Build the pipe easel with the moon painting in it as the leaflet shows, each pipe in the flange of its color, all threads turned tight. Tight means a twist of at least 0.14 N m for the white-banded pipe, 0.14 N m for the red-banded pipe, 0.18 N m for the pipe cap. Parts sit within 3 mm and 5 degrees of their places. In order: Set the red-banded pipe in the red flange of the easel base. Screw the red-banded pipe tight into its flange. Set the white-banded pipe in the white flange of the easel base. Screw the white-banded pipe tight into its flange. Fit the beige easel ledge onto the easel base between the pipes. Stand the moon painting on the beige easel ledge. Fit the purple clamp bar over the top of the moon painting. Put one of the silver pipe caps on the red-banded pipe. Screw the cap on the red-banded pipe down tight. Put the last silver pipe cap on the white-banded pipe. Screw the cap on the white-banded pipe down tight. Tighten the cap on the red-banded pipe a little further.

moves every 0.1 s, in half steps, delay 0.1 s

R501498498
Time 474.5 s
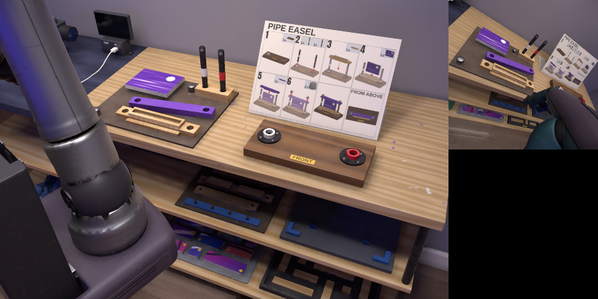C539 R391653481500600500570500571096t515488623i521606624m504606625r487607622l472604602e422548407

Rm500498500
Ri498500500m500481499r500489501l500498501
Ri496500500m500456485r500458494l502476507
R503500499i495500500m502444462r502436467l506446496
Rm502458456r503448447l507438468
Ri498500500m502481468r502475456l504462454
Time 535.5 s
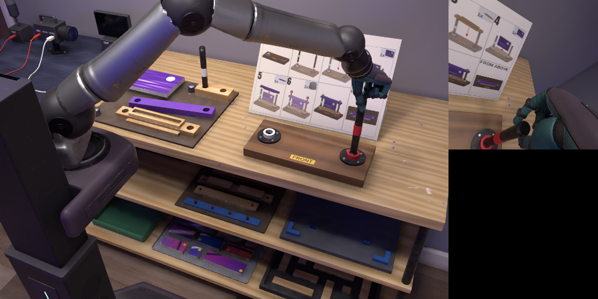C539 R583661487500600500581500558001t505536624i525559625m506545569r490542562l479540556e482578447

Rt514512495
Rt515513495i495487495
Rt514514495
hold
Rt508510497i500490496
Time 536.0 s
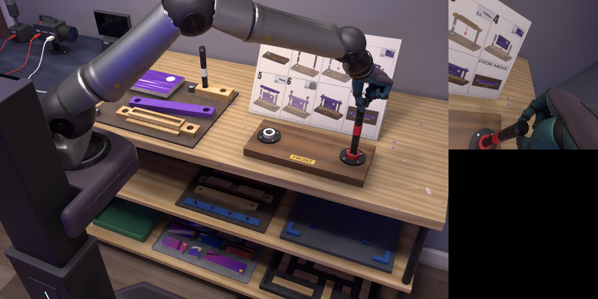C539 R583661486500600500581500558003t509535623i516561625m506545569r490542562l479540556e482579446

Rt506499500i500499499
Rt506492501i499506500
Rt506492501i499506500
hold
Rt500498500i500502500
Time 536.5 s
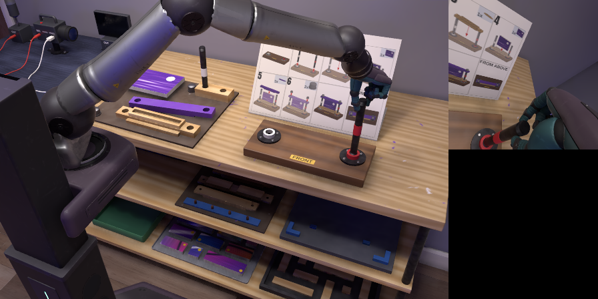C539 R583661487500600500581500558012t516528624i515566625m506545569r490542562l479540556e482578446

Ri501501500
R499500497t500501500i500499500
Rt499500500i499500500m500500502r500499501
Rt499499501i500500501m500499504r500498504l500499503
Rl500498503
R496490499i500499500m500499503r500499503l500499503
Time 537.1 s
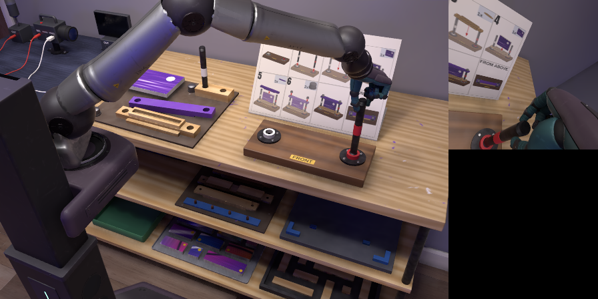C539 R583661487500600500581500558013t516528624i515567625m506545571r490541563l479540557e482578447

R496472499
R496454501
R496440501
R496442501
R496460499
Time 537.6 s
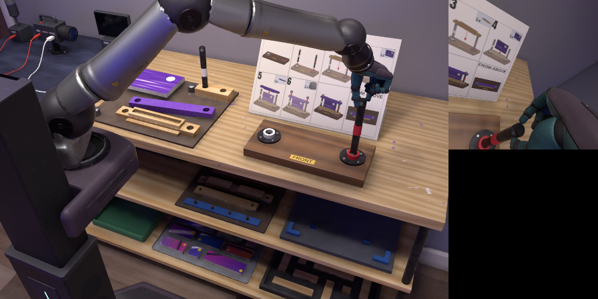C539 R583656487500600500581500558013t515526625i515567625m507544574r490540566l478539560e481577447

R498478499
R498490499
hold
hold
hold
hold
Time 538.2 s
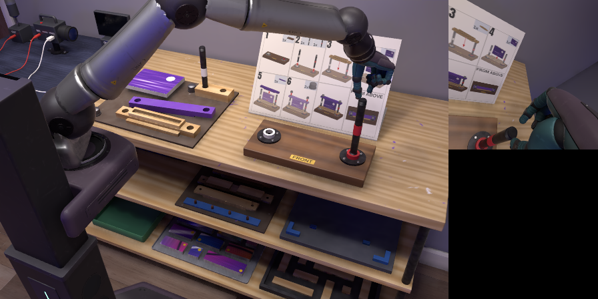C539 R583651487500600500581500558013t515526625i515567625m507544574r490540566l478539560e480575447

Rt500498500i500504501m500500502
Rt499487502i500516503m499500515
Rt499473501i505528501m498516538
Rt500469499i505527499m498549547
Rt501477498i507522497m500560534
Rt501485497i505514497m502547513
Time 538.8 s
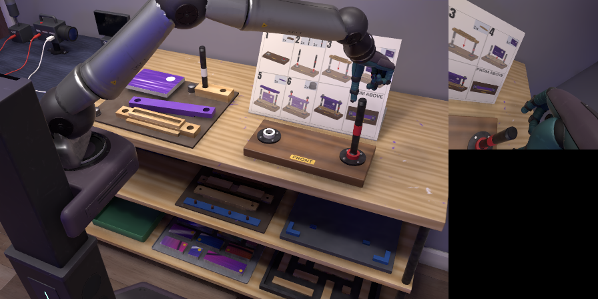C539 R583651487500600500581500558057t514503626i519592627m504558612r490540566l478539560e480575447

Rt500492498
Rm501507499
Rt500504501i501497501m500497500
R498514499t500513501i500488501m500488500
R498532499t500511501m500488500
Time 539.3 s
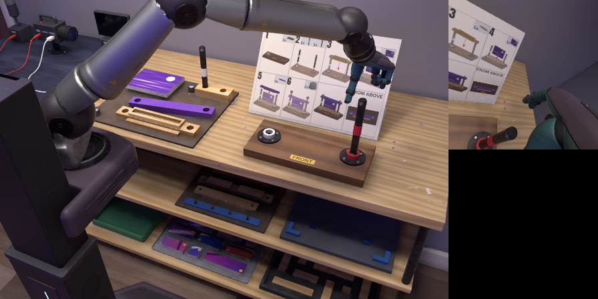C539 R583651487500600500581500558096t515489623i524605624m506605625r490540566l478539560e480575447

R498550499t500512500i500489500m500488500
R496556499t500511500i500490500m500488500
R496546499t500512500i500488500m500488500
Rt500512500i500489500m500488500
Rt500510500i500489500m500488500
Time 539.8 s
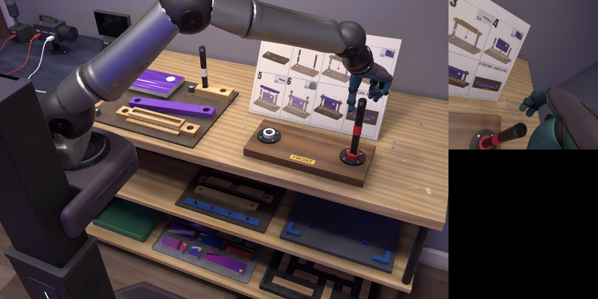C539 R583660487500600500581500558061t515509625i523586626m506585625r490540566l478539560e482578447

Rt500510500i500488500m500489500
Rt500508500i500495500m500495500
Rt500503500i500495500m500497500
Rt500503500
Rt500506499i500494499m500495499r500500499l500500499
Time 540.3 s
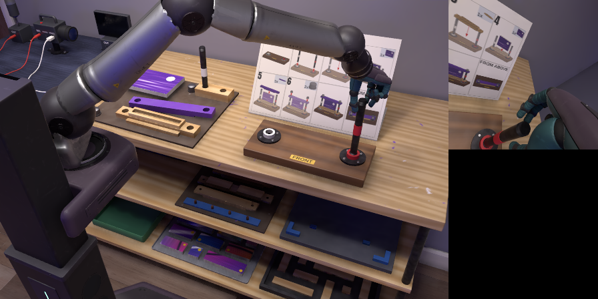C539 R583661487500600500581500558035t515522625i523573626m506572625r490540566l478539560e482578447

Rt500504500i500495500m500495500r500500501l501500500
Rt500505500i500495500m500495500r500500501
Rt500503500i500496500m500496500r500500501
Rt500504500i500494500m500495500
Rt500505500i500495500m500495500
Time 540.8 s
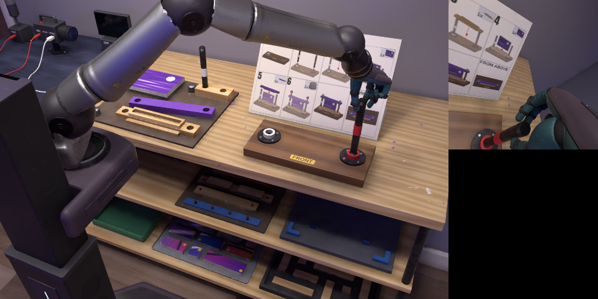C539 R583661487500600500581500558023t515527624i523565625m506565625r490540567l479539560e482578447

Ri500495500m500496500
Rt500499500m500495500
Rt500502500i500498500m500499500
Rt501515496i499493498m500495498r500500498l500500499
Rt502527491i498488496m499490495r500500497l500500497
Rt503532486i497484493m499487493
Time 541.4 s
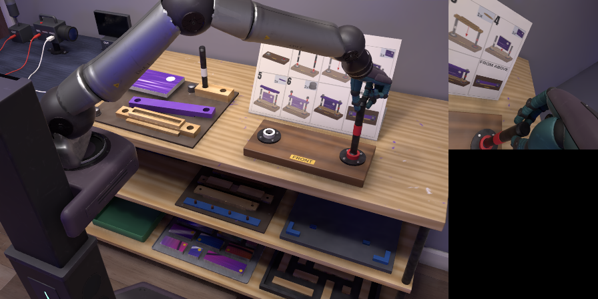C539 R583661487500600500581500558014t515531625i524560626m506560625r490540566l479539559e482578447

Rm499487493r500500497l501500497
Rt503531486i497483493m500486493r500500497l501501497
hold
Rt504531487r500500497l500500498
Rr500500497l500500498
hold
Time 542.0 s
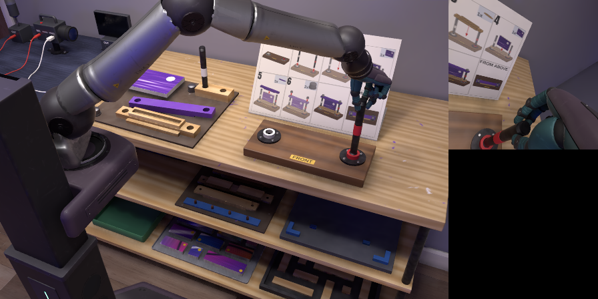C539 R583661487500600500581500558012t516532624i524560625m506559625r490540560l479540554e482578447

Rt502524491i497487495m499490495
Rt500508498i499496499m500496499r500500501
Rt500499500i500501500m500501500l500500501
Rt500497500i500503500m501503500
R496498499t500496500i500505500m500505500
Rt500492500i500510500m500511500r500500502l500499502
Ri500508500r500501503l500499504
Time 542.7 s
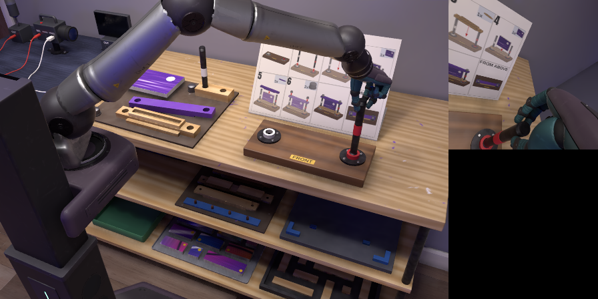C539 R583661487500600500581500558019t515528625i524563625m506562625r490540560l479540554e482578447

Rt500496500m500505500r500500504
Ri499501500r500501503l500500503
Rt500501500r500500502
Rr500500502l501500502
hold
hold
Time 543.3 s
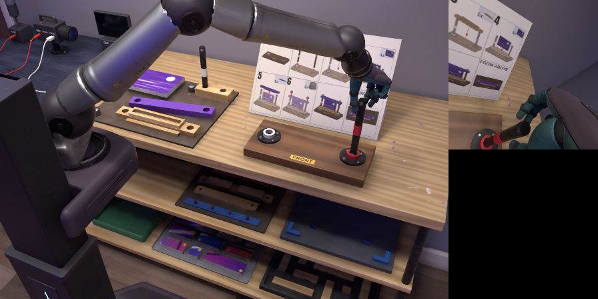C539 R583661487500600500581500558032t516523625i524570626m506570625r490540566l479539559e482578447

R497498501
hold
R497498503
R496498501
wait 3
Rt499506500i500494500m500496501
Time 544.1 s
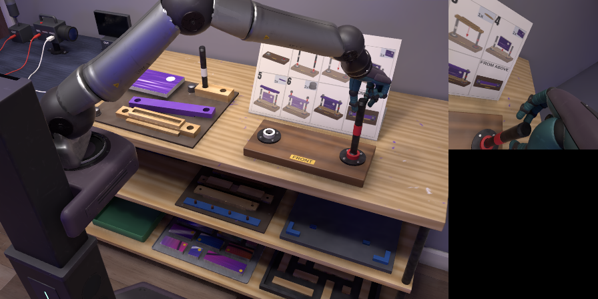C539 R582661487500600500581500558032t516523625i524570626m506570625r490540566l479539560e482578447

hold
Rt500506500i500494500m500495500
Rt500505500i500494500m500494500
Rt500505500i500494500m500494500
Rt500500499i500494500m500494500
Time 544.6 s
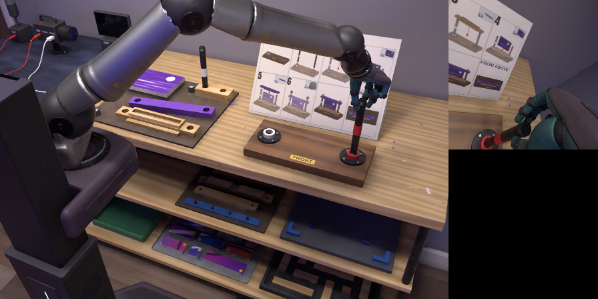C539 R582661487500600500581500558018t515530625i524562626m506563626r490540566l479539560e482578447

Rt500499499i500494499
Rt501513496i499494498m500494497r500500499l500500499
Rt503526492i498491496m500490495r500500497l500500498
Rt504535486i497487494m499486492l500500497
Rt504532486r500500497
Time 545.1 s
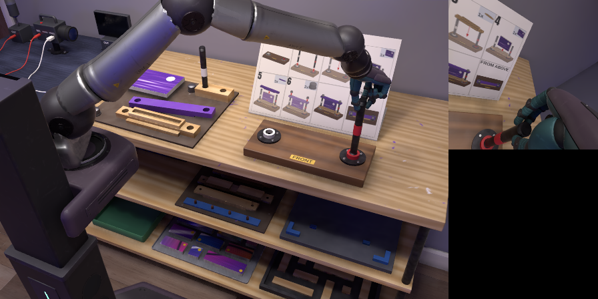C539 R582661487500600500581500558013t515532624i524559625m506560626r490540564l479539558e482578447

Rt504531487i497485494m499485492r500500497l501501497
hold
Rr500500497l501501498
Rr499500497l500500498
hold
R498496499500502500500r500501497l500500498
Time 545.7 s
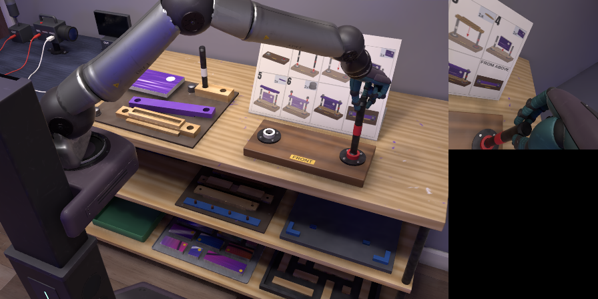C539 R582661487500600500581500558012t515532624i524558625m506560625r490540560l479540554e482578447

R498496499500514500500
R498496499500526500500
R498496499500536500500r499501499l500501499
R498496499500542500500
R499496497501544498500
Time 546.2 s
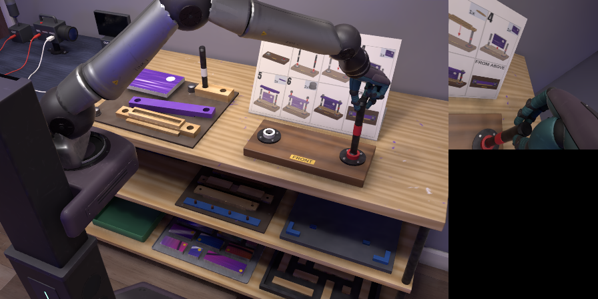C539 R582661487499600500587501550012t513532624i524558625m506561625r490541557l479540552e481577450

R499496497501544498500t507531487i498487495r500502499l500501499
R499496497499536497500
R499496497498528499500t510531487m499483492
R499496497498520499500
R499496497500518500500t512531487
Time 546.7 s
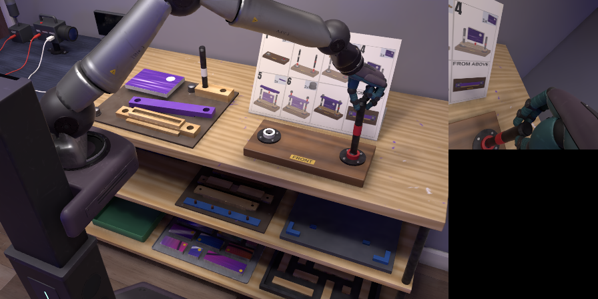C539 R582662488500600500597500525011t510533624i525556625m506561626r490543556l478542551e477574461

R499496497500516500500
R499496497500516500500
R499496497500516500500t513531487i496488495
R499496497500516500500
R499496497500516500500
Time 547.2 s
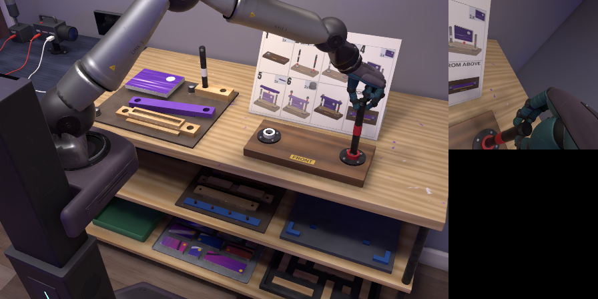C539 R582661488499600500599501515011t510533624i525556625m506561626r490543556l478542551e475574466

R499496497498516499500
R499496497498516499500t514532486
R499496497498514499500
R499496497501512498500
R499498497500496500500
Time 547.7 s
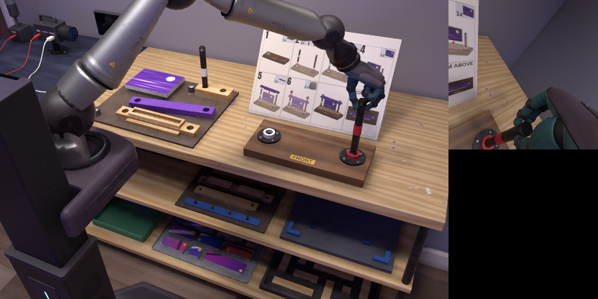C539 R582661488500600500600500505011t512533624i524557625m506561626r490543556l478542551e474575471

hold
hold
hold
hold
Rt508518494i498493497m500490496
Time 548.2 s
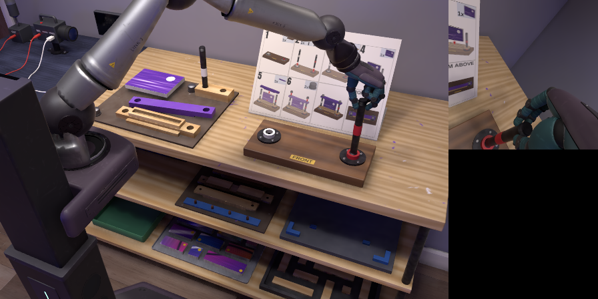C539 R582661488500600500600501507011t513533624i524557625m506561626r490543556l478542551e475575470

Rt501502500i500499500m500499500
Rt500498500i500502500m500502500
R496498499t500496500i500504500m500504500
Rt500492499i501510499m500509499r500499502l500499501
Rt501492500i500513500r500498504l500499504
Rt502495500i499510500m500505500r500497505l500499503
Ri499504501m500501500r500498506l501499505
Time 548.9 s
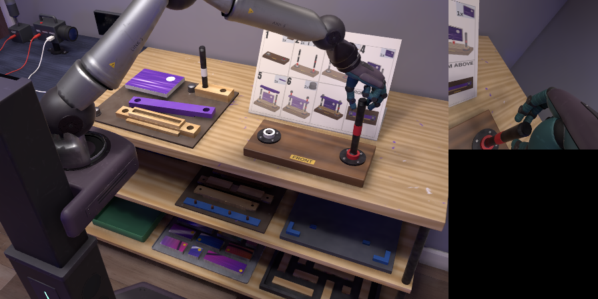C539 R582661487499600500600501506028t513524624i525567625m506569625r490542557l478541552e474575470

Rt501501500r500500504l500500503
Ri500499500r500500504l500500503
Rl500500502
Rr500500502
Rr500500502
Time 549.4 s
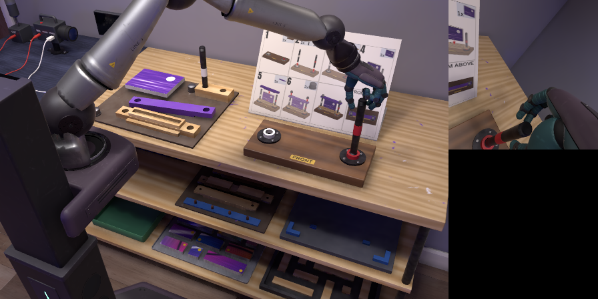C539 R582661488499600500600501506032t515523624i524570625m506571625r490540565l478540558e474575470

Rl501500501
R498496499t500497500i500503500m500503500
R498478499
R496456501l500499501
R481432513500496500500
R461420531500488500500
R434436556500480500500
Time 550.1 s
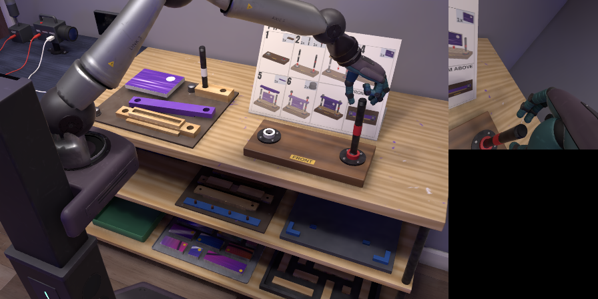C539 R582656488499600500600501507037t515521624i524573625m506573625r490540566l479539559e473573470

R415462576500472500500
R402488588500468500500
R399500594500466500500
R396504595500464500500
R394506594500464500500
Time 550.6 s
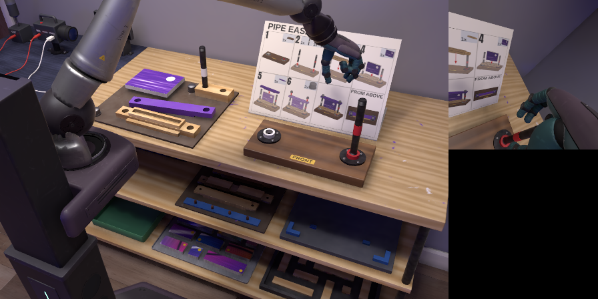C539 R567649502500600500597500524037t515521624i524573625m506574625r490540566l478539560e462564470

R394506594502464501500
R394506594502464501500
R396506595502466501500
R396506595500466500500
R395506597500466500500
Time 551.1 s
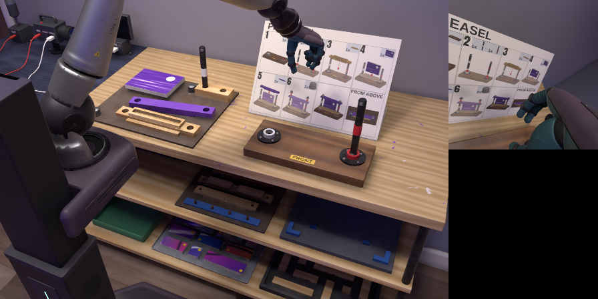C539 R546650521500600500588500547037t515521624i524573625m506574625r490540566l478539560e454558470

R396508595500464500500
R397506593500464500500
R396508595502464501500
R397508593502466501500
R396506595502466501500
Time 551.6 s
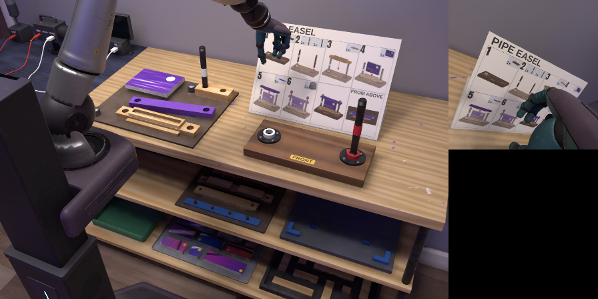C539 R526652541500600500574500567037t515521624i524573625m506574625r490540566l478539560e448556471

R396506595500464500500
R396506595500464500500
R397506593500464500500
R397506593500466500500
R397508593502466501500
